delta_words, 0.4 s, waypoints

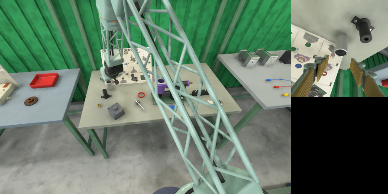R -294 683 836, -34 72 60, -87 0 -50, 70. Camera 815, 0 73 68, 100 0 0

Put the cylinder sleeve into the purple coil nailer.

R left 4 down 29 away 7 tipaway 0
